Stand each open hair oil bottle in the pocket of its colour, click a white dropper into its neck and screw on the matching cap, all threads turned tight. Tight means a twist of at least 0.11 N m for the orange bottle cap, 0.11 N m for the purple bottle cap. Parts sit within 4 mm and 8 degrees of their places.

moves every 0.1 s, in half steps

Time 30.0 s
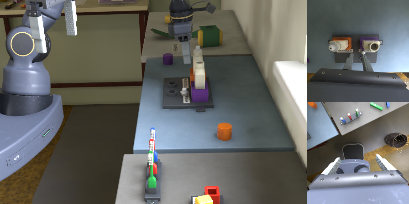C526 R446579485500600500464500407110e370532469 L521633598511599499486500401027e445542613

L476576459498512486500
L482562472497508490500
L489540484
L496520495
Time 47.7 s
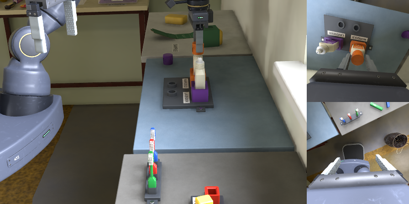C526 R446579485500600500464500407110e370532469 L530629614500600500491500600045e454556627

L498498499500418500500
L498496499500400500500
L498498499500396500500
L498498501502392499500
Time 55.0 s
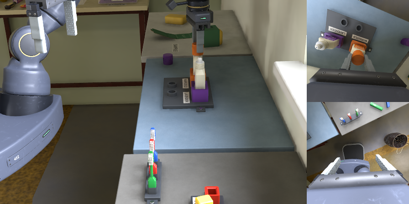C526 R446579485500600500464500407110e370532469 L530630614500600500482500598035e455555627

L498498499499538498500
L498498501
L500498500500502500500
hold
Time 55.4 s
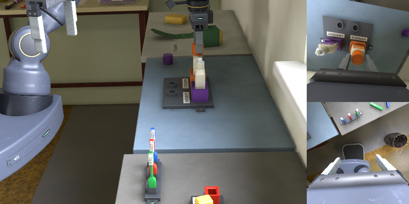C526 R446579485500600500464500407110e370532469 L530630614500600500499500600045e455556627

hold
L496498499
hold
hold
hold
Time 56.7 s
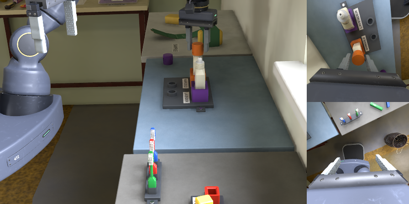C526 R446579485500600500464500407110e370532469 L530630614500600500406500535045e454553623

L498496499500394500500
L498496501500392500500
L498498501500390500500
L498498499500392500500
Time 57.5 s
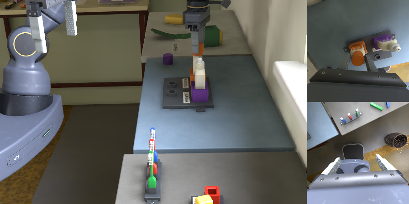C526 R446579485500600500464500407110e370532469 L530630614500600500469500405045e455550616

L498498499500392500500
L498498499500394500500
L498498499500392500500
L498498501500390500500
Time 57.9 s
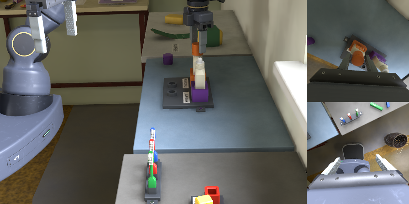C526 R446579485500600500464500407110e370532469 L530630614500600500548500412045e455549612

L498498499500392500500
L498498499500392500500
L496498499500392500500
L496498501500390500500
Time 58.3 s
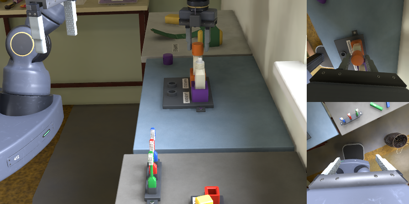C526 R446579485500600500464500407110e370532469 L530630614500600500597500476045e455548608

L498498501500394500500
L499498498501394498500
L498498499501394498500e503498487
L496498499500392500500
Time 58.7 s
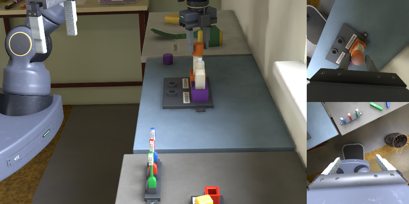C526 R446579485500600500464500407110e370532469 L530630614500600501584499554045e456547604

L498498501498392501500
L500498500500394500500
L498498501502410499500
L498498499500430500500
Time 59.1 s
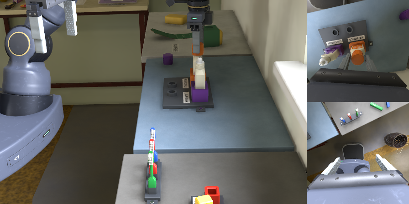C526 R446579485500600500464500407110e370532469 L530630614500600500524500597045e457547600

L498498499500462500500
L498498501500488500500
hold
L496498501499500498487
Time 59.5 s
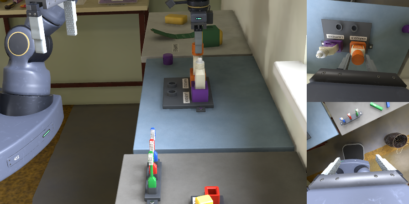C526 R446579485500600500464500407110e370532469 L530630614500600500507500600045e457548599

hold
L498498499
hold
hold
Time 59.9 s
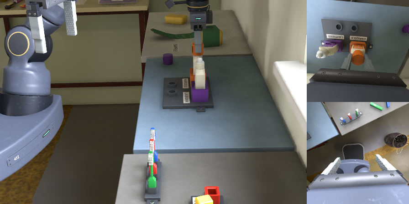C526 R446579485500600500464500407110e370532469 L530630614500600500507500600035e457547599

hold
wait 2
L498498501500528500500
L498498501500558500500
L498500501500582500500
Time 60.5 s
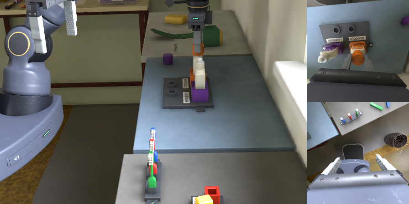C526 R446579485500600500464500407110e370532469 L530630614500600500528500596035e457547600

L498500499500598500500
L498500501500606500500
L498500501500608500500
L498500501500610500500
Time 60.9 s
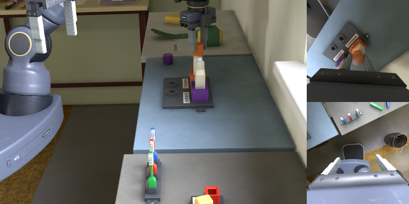C526 R446579485500600500464500407110e370532469 L530630614500600500587500549035e456548604

L498500501500608500500
L498500501500608500500
L498500501500608500500
L498500501500608500500
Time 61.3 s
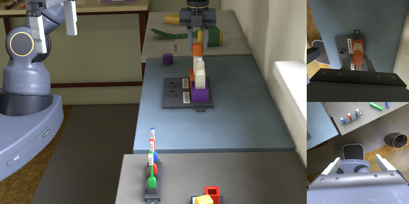C526 R446579485500600500464500407110e370532469 L530630614500600500595500470035e456548609

L498500501501606498500
L498500501501606498500
L500500500500602500500
L500498500500578500500
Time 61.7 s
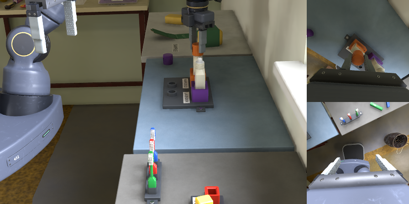C526 R446579485500600500464500407110e370532469 L530630614500600500545500411035e455549612

L500498500502550499500
L498498501502536499500
L498498501500536500500
L498498501499536498500e499504513
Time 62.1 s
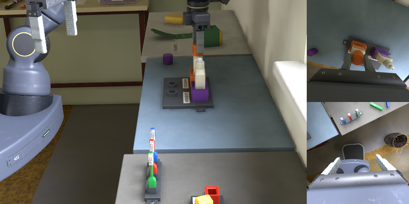C526 R446579485500600500464500407110e370532469 L530630614499600500513500401035e455550614

L498498499499540498500
L498498499500564500500
L498500501502592499500
L500500500499606498500
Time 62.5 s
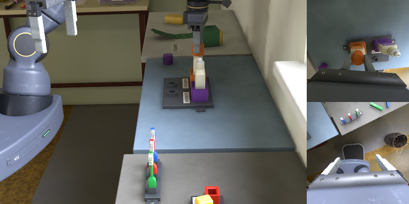C526 R446579485500600500464500407110e370532469 L530630614500600500465500406035e455550617

L500500500499608498500
L499500498502608499500
L498500499502608499500
L498500501500606500500
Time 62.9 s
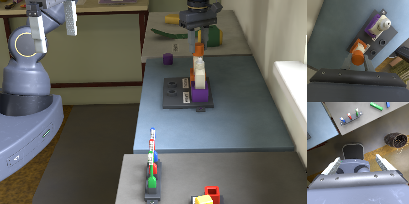C526 R446579485500600500464500407110e370532469 L530630614500600500408500462035e455552620

L498500501499608498500
L498500501499608498500
L498500499500606500500
L499500498500606500500
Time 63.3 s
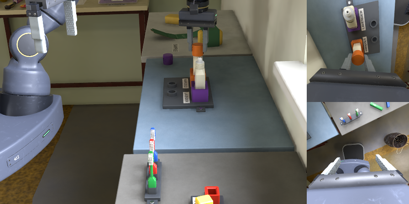C526 R446579485500600500464500407110e370532469 L530631614500600500409500541035e455553623

L500500500499602498500
L498498501499576498500e499508517
L498498501501552498500
L499498498499538498500
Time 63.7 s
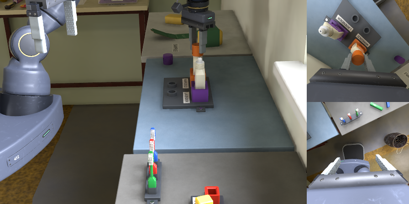C526 R446579485500600500464500407110e370532469 L530631614500600500448500585035e455555626

L499498498500536500500
L499498498500536500500
L498498499500500500500
hold
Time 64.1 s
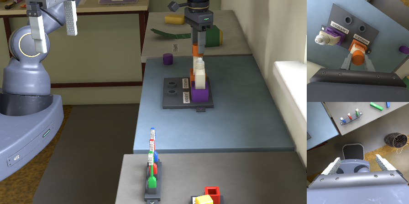C526 R446579485500600500464500407110e370532469 L530631614499600500462499593035e455556627

hold
hold
hold
L498498501500504500500
L498498501500520500500
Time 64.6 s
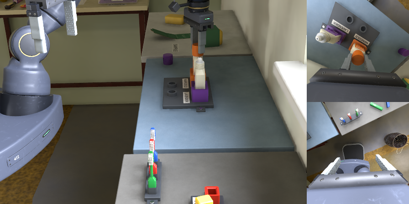C526 R446579485500600500464500407110e370532469 L530631614499600500463500593035e455556626

L498498499500536500500
L498498499500542500500
L498498499500540500500
L498498499499530498500
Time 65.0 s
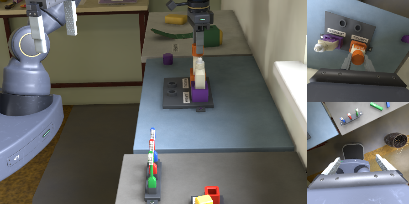C526 R446579485500600500464500407110e370532469 L530631614499600500487500599035e455556627

L498498499500524500500
L498498499500516500500
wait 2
L496498499500504500519
hold
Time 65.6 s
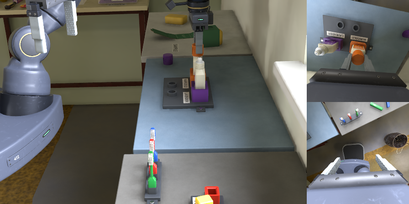C526 R446579485500600500464500407110e370532469 L530631614500600500497500600035e455556628

hold
hold
L498498501500502500500
hold
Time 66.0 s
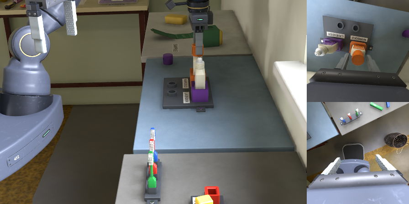C526 R446579485500600500464500407110e370532469 L530631614499600500498500600054e455556628

hold
hold
L498478499
L498458499500496500500
L497440503500476500500
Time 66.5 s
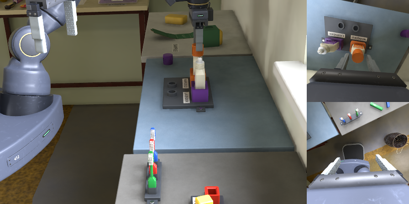C526 R446579485500600500464500407110e370532469 L530626614499600500497500600054e454555627

L493436512500454500500
L485456533499440498500
L475490553500436500500
L472514564500432500500
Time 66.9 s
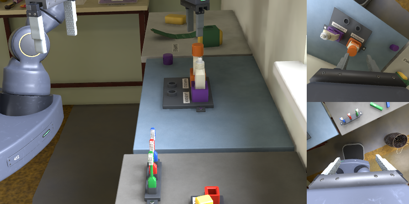C526 R446579485500600500464500407110e370532469 L528618621500600500457500590054e450552627

L474528561500432500500
L472534562500432500500
L473532560500436500500
L474532561502434499500
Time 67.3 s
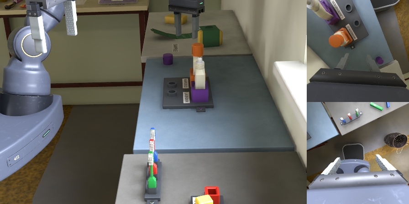C526 R446579485500600500464500407110e370532469 L522625635500600499418500557054e446550630

L474534561502434499500
L474534561500434500500
L473532560500434500500
L474532561500432500500
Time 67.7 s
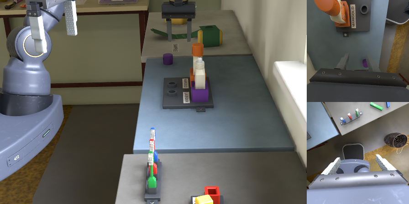C526 R446579485500600500464500407110e370532469 L517633649500600500400500509054e444550632

L475532559500434500500
L474534561502434499500
L473532560502436499500e499514519
L475532557500436500500
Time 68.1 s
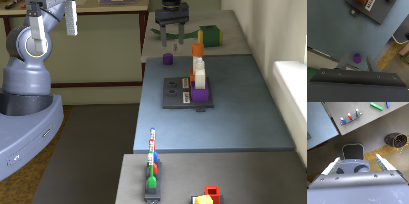C526 R446579485500600500464500407110e370532469 L512641662500600500409500460054e444553635

L477534552500440500500
L482532538502450499500
L489524520500466500500
L494512508500484500500
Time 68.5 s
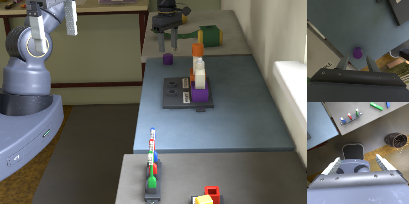C526 R446579486500600500464500407110e370532469 L508648671500600500430500429054e445556638

L497502503
hold
hold
hold
L498518499
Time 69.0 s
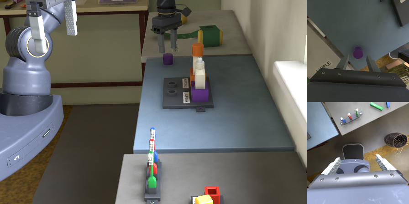C526 R446579485500600500464500407110e370532469 L508649671500600500431500428054e445556638

L497536497
L498540499
L498530499
L498516499
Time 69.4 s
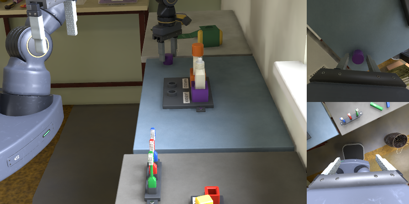C526 R446579486500600500464500407110e370532469 L508657671500600500431500428054e447559639

hold
hold
L498498499500498500478
hold
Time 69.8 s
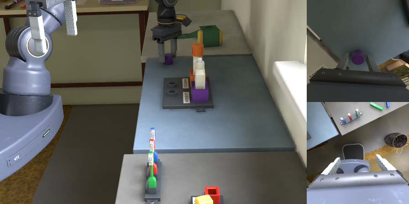C526 R446579485500600500464500407110e370532469 L508657671500600500431500427054e448559640

hold
hold
hold
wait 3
L498480499500490500500
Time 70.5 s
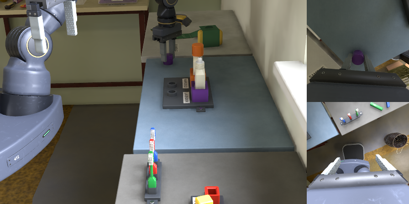C526 R446579485500600500464500407110e370532469 L508657671500600500432500427035e448560639

L499460496500478500500
L501438489502458499500
L502426479502442499500
L506422463500434500500
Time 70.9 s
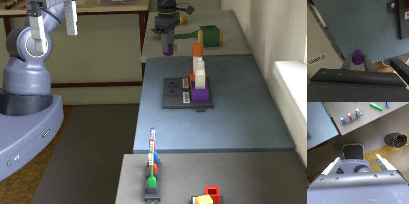C526 R446579486500600500464500407110e370532469 L509645669500600501456501410035e446554635

L509432450500434500500
L514440438500430500500
L513448430500430500500
L516458425500430500500
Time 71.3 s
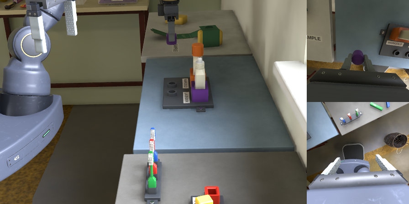C526 R446579485500600500464500407110e370532469 L512632656500600501507501400035e443547627

L517464420499430498500
L517466420499432498500
L516466418498430501500
L517468420498430501500
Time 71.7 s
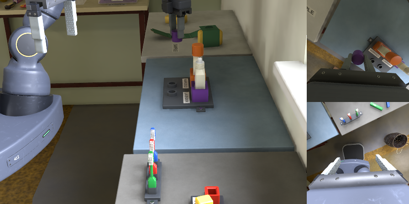C526 R446579485500600500464500407110e370532469 L516625639500600500556500417035e443543620

L519468420500430500500
L516468418500430500500
L516470418500430500500
L517470420500432500500
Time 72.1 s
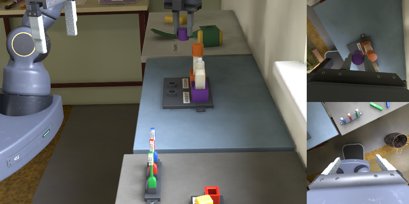C526 R446579485500600500464500407110e370532469 L520619621500600500590500457035e444542614

L517468420499430498500
L517468420499430498500
L517472420500432500500
L518478418500430500500e522506469
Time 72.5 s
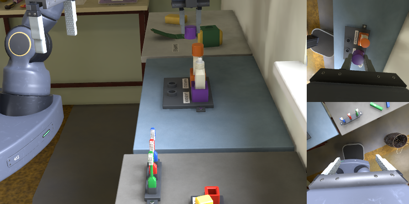C526 R446579485500600500464500407110e370532469 L524612603500600500600500508035e447541606

L518490418500430500500
L517514427499432498500
L512538440499436498500
L505544465500448500500
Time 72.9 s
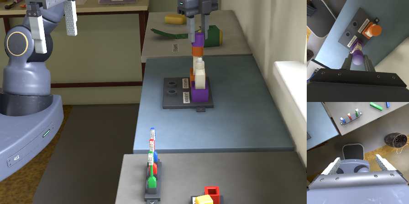C526 R446579485500600500464500407110e370532469 L528615587500600501584499555035e451543599

L500538485498462501500
L498520499499480498500
hold
hold
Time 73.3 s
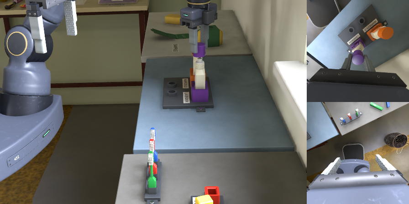C526 R446579485500600500464500407110e370532469 L528620586500600501572499569035e452544597

hold
L500512500
L502526499
L500530500
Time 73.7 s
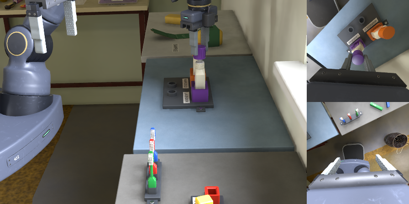C526 R446579485500600500464500407110e370532469 L529623585500600501572499569035e453544597

L498526499
L498518499
L498514501
hold
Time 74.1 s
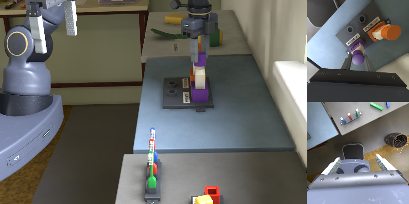C526 R446579485500600500464500407110e370532469 L529628585500600500572499569035e455545597

hold
hold
L498504499500526500500
L498504499500556500500
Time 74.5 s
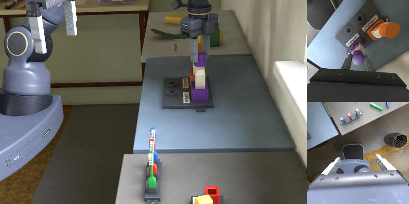C526 R446579485500600500464500407110e370532469 L529628585501600500581499559035e455545597

L498504499501582502500
L498504501501598502500
L496504501500604500500
L496504501500608500500
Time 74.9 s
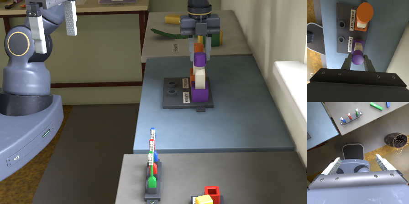C526 R446579485500600500464500407110e370532469 L529628585500600500600500490035e455546601

L498504501500608500500
L498504499501608502500
L498504499500608500500
L498504501500608500500e507510523
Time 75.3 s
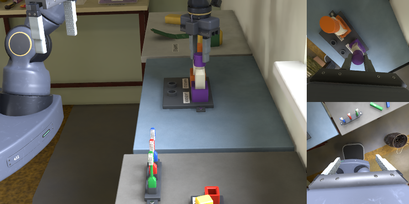C526 R446579485500600500464500407110e370532469 L529628585500600500563500422035e456547604

L498504501500608500500
L498504501500610500500
L498504499502608499500
L498504499502606499500
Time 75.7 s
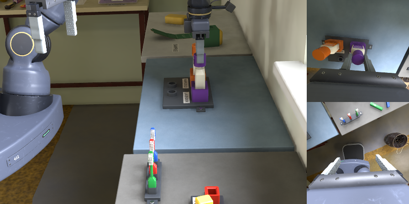C526 R446579485500600500464500407110e370532469 L529628585500600500487500401035e457549609

L498504501500604500500
L498504501500608500500
L498504501500608500500
L498504501500608500500e506514521
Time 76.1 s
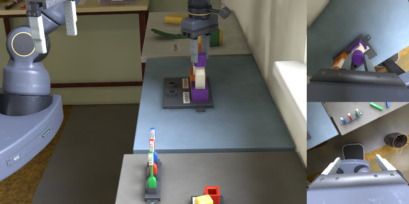C526 R446579485500600500464500407110e370532469 L529628585500600500420500440035e457551612

L498504499500608500500
L498504501500608500500
L498504501500606500500
L498504501500606500500
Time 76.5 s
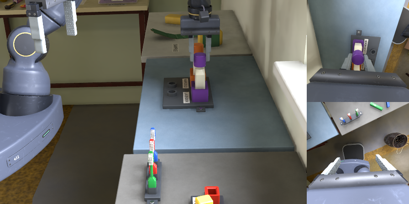C526 R446579485500600500464500407110e370532469 L529628585500600500401500516035e458553616

L498504501500606500500
L498504501500606500500
L498504501500608500500
L498504501500608500500e508518521
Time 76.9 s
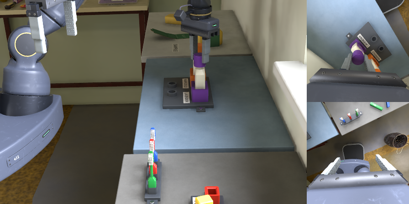C526 R446579485500600500464500407110e370532469 L529628585500600500443500582035e459555618

L498504499500606500500
L498504501500604500500
L498504501500588500500
L498504501500568500510
